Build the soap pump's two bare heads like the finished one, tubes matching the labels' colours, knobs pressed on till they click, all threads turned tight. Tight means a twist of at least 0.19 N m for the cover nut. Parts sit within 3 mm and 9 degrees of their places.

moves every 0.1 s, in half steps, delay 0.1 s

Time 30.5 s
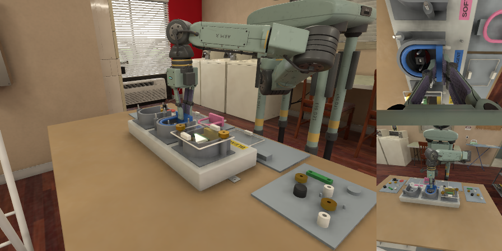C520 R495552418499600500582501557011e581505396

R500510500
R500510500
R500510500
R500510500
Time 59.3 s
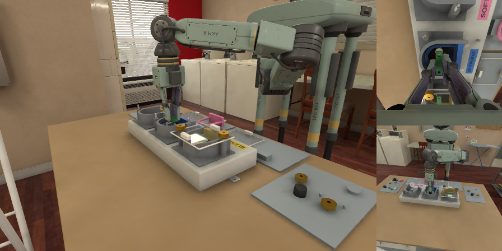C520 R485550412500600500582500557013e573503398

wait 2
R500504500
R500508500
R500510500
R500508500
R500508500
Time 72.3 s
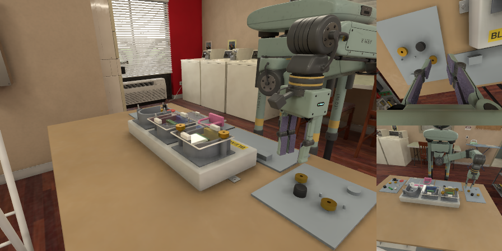C520 R563562360499600501456499590036e639510408

R519516488499488498500
hold
hold
hold
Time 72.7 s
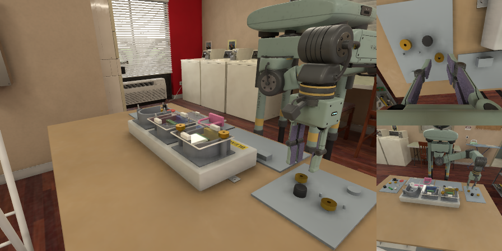C520 R565563359500600500453500588036e640510409

R500522500
R500542500
R500546500
R500534500
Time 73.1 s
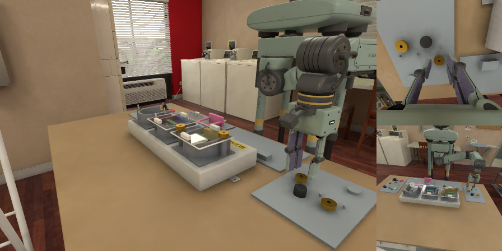C520 R565570359500600500453500588036e641514408

R500518500
R500506500
hold
R500500500500500502481
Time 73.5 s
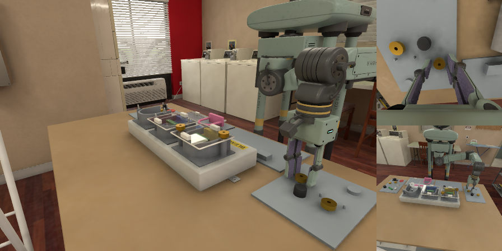C520 R565572359500600500453500588036e641515408

hold
hold
hold
hold
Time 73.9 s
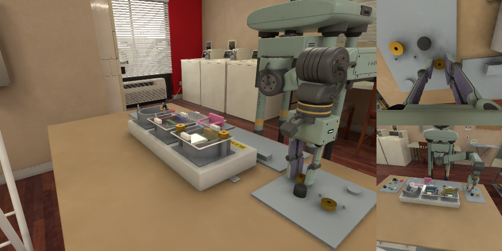C520 R565572359499600500453500588025e641515408

hold
hold
hold
R500500500500500500490
hold
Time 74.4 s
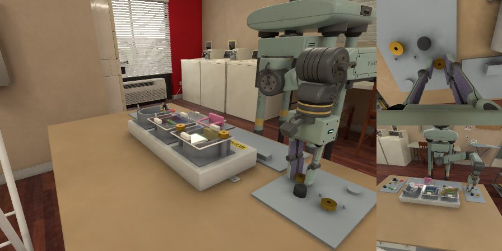C520 R565572359499600500453500588025e641515408

hold
hold
hold
R498478500500496500500
R495454503500486500500
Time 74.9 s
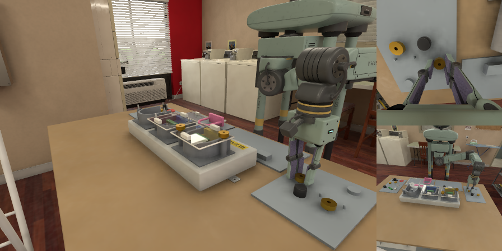C520 R565572359499600500452500588024e641514408

R480436514500466498500
R463430524500448498500
R451436533502440500500
R443442538502438500500e467474492
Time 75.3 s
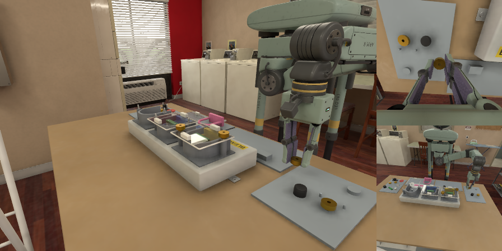C520 R559558362500600500429500570024e636504409

R439442540500438500500e462482487
R439446540500438500500e459492482
R436450544500436500500e457486483
R433458545502436500500e451490480
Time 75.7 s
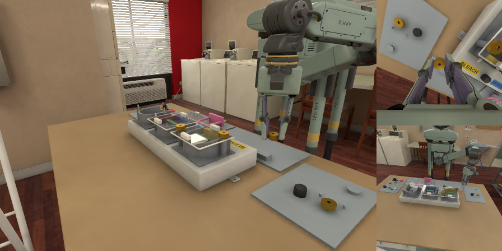C520 R545545373500600500403500525024e627501406

R428468548502436500500e448482485
R426480550500438500500e446486487
R426486550500438500500e442488486
R426492550500438500500e440496483
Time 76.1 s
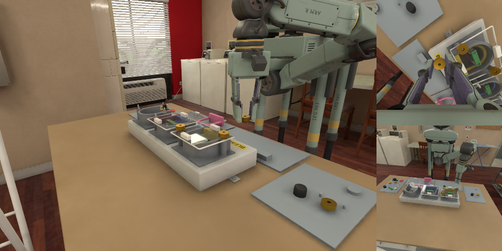C520 R531540382500600500401500484024e615498402

R424494549500438502500e438500483
R424496551500438502500e434502484
R425494552502438500500e433498490
R426496550502438500500e432484500
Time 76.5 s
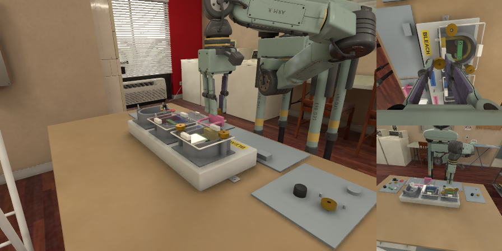C520 R512538395500600500423500436024e600497399

R428500548500440502500e435484505
R436504542500446502500e441502498
R460514527500464502500e463512493
R483520512500482500500
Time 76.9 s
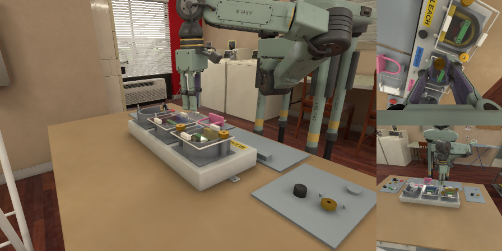C520 R500539403500600500450500413024e588496399

R495520503500492500500
R498516500
R500510500
hold
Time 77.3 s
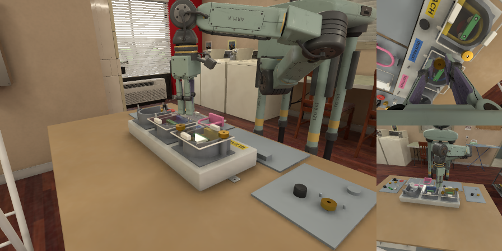C520 R499543404500600500455500411024e587497399

hold
hold
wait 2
R500504500
R500508500
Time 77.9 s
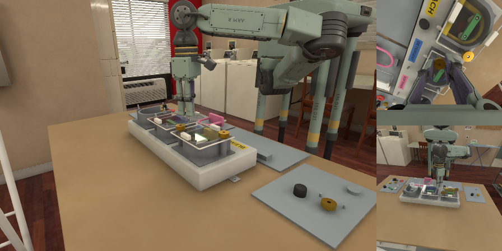C520 R499544404500600500455500411024e588497399

R500510500
R500510500
R500508500
R500508500
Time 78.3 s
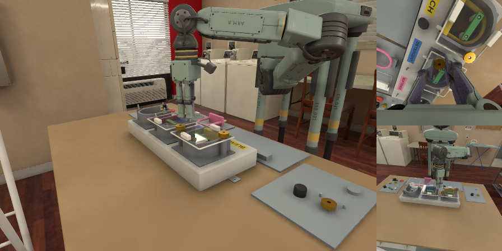C520 R499546404500600500455500411024e588498398

R500508500
R500508500
R500506500
hold
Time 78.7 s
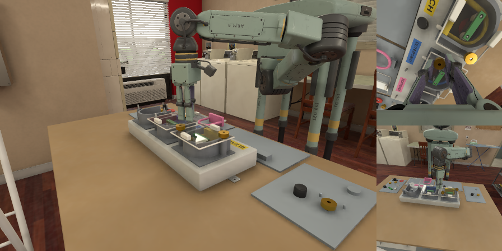C520 R499547404500600500455500411024e588499398

hold
R500500500502504500500
R500500500502522500500
R500502500500546500500
R500502500500570500500
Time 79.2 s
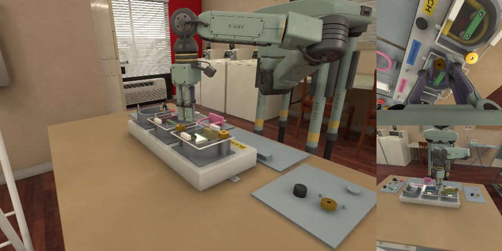C520 R499547404500600500445500417024e588500397

R500504498500586500500
R500502500500592500500
R500502500500594500500
R500502500500596500500
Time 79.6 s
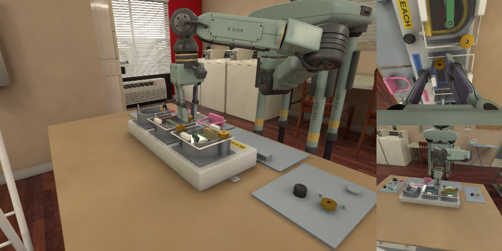C520 R499547404500600500403500474024e586506395

R500502500500596500500
R500502500500596500500
R500502500500596500500
R500502500500592500500
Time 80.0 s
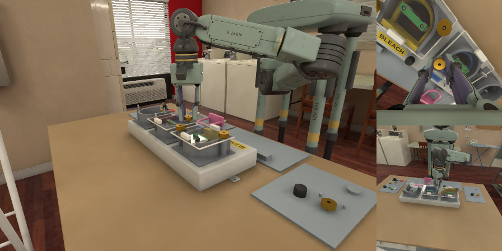C520 R499547404500600500410500544024e585512393

R500504500500594500500
R500502500500594500500
R500502500500594500500
R500502502500596500500
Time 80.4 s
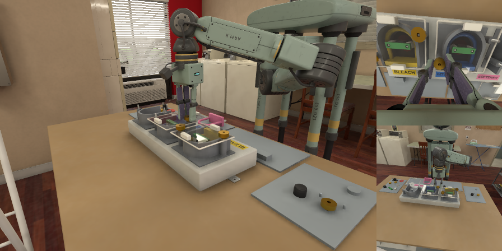C520 R499547404500600500461500592024e583516392

R500502502500596498500
R500502502500594498500
R500502502500596500500
R500502502500596500500
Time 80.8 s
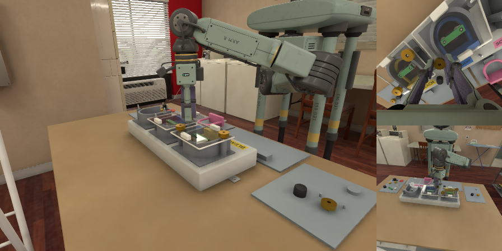C520 R499547404500600500531500595024e581520391

R500502502500594500500
R501502502500596500500
R501502502500596500500
R501502502500594500500
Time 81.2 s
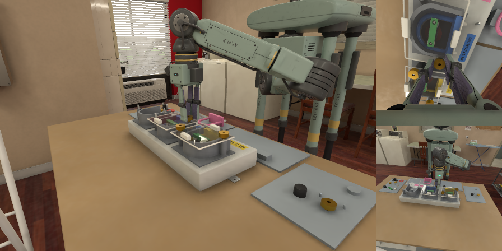C520 R498547404500600500585500552024e580524391

R501502502500596500500
R502502500500596500500
R502500500500594500500
R502502500500594500500
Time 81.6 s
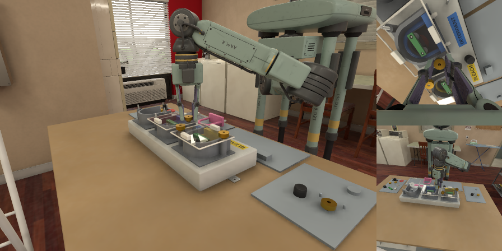C520 R498547404500600500599500483024e578526391

R502502500500592500500
R502502500500596500500
R502502500500596500500
R502500500500594500500
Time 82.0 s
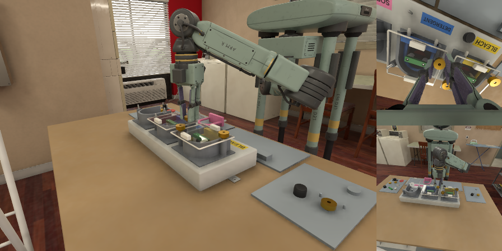C520 R498547404500600500571500429024e578528391

R502502500500590500500
R502502500500576500500
R502502500500558500500
R502502499500530500500
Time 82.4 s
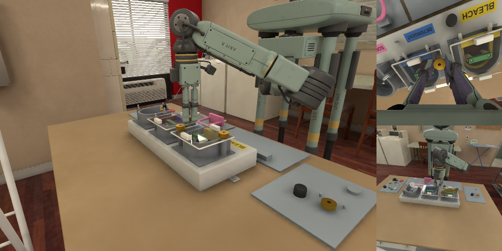C520 R499547404499600500512500401024e578528391

hold
hold
R500500500500478500510e512480501
R502502500500450500509e528446505
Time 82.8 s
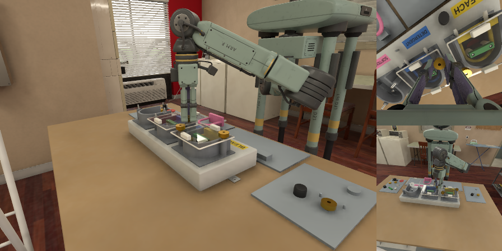C520 R499547404499600500510500400024e579526391

R502502500500422500500e542404514
R500500500500402500500e536402521
R500498498500394500500
R500498498502392500500
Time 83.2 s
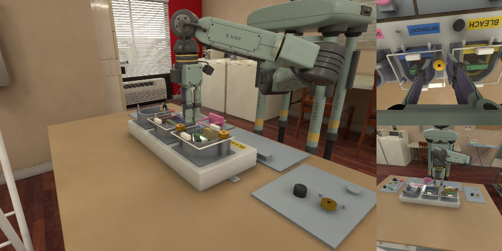C520 R499548404500600499566499425034e586509394

R500498500502392500500
R500498500500392500500e506478508
R500498500498392500500
R500500500500390500500
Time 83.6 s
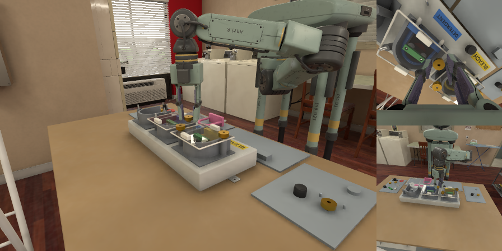C520 R499548404501600500600499507033e587503396

R500500500500392502500e504484507
R500500500500392502500e501496502
R500500500500394500500e501494502
R500500500500392500500e500500500
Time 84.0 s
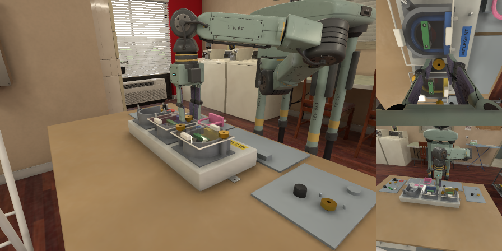C520 R499548404500600500564500577033e588500397

R500500500500390500500e500498500
R500500500500392500500e500498500
R500498500500392500500e499506498
R500500500500394500500
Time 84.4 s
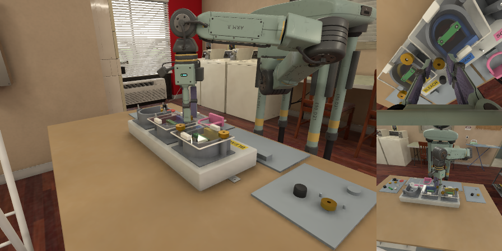C520 R499547404500600500488500599033e587501397

R500500500500390500500e500502500
R500498500500390500500e502498500
R500500500500394500500e501506496
R500500498500392500500e502498500
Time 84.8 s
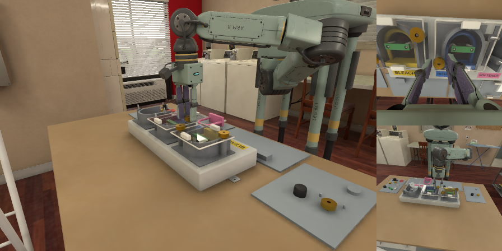C520 R499547404500600500418500558033e588501397

R500500500500394500500e500506498
R500498500500394500500e500500500
R500500500500392500500e499506498
R500500500500390500500e501496502
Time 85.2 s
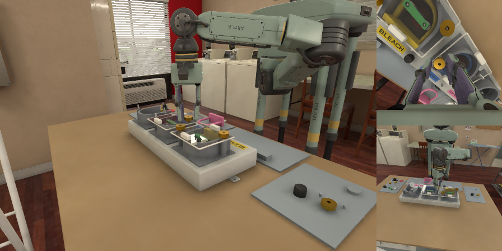C520 R499547404500600500402500482034e588501397

R500500500500390500500e500500500
R500498500500396500500e500498500
R500500500500416500500
R500500500500442500484
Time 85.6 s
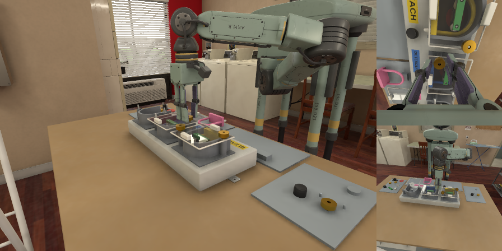C520 R499547404500600500441500420033e588500398

R500500500500490500500
R500500502500538500500
R500500500500576500500
R500500500500598500500e492540484
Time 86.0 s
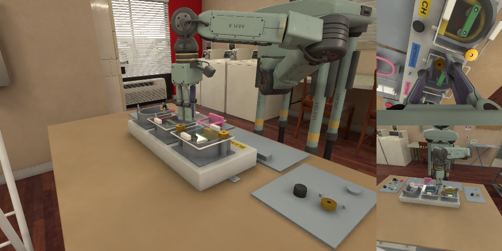C520 R499547404500600500433500426025e588501397

R500500500500610500500
R500500500500610500500
R500500502500610500490
R500500502500610500500e497508497
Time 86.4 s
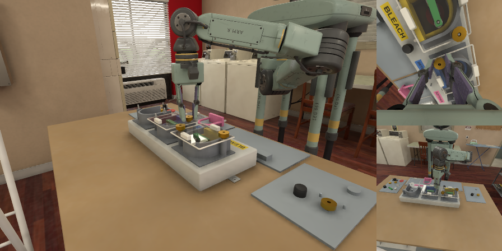C520 R499547404500600500400500498024e586509394

R500500502500610500500
R500500502500612500500e500498500
R500500502500612498500e500494502
R501500502500610498500
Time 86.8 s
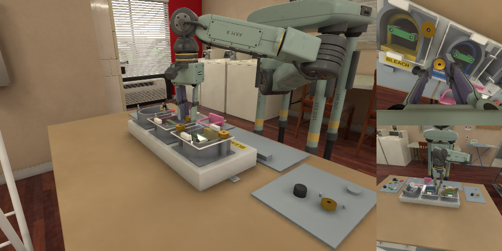C520 R499547404500600500432500573024e586509394

R501500502500610498500e500500500
R501500502500610498500
R501502502500610498500e501494502
R501502502500612498500e501494502
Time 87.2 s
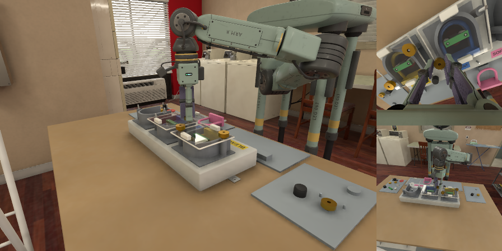C520 R498547404500600500507500600024e585509394

R501502502500612500500e500500500
R501502502500610500500e502498500
R501502502500610500500
R502502500500612500500e502500500
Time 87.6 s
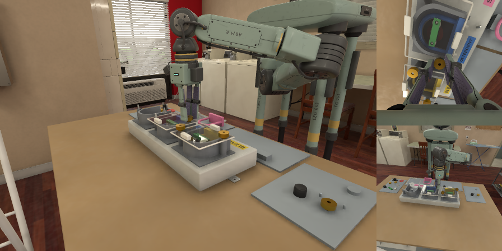C520 R498547404500600500584500554024e585510394

R502502500500612500500e504496501
R502502500498610500500e502502499
R502502500498610500500e504496501
R502502500500610500500
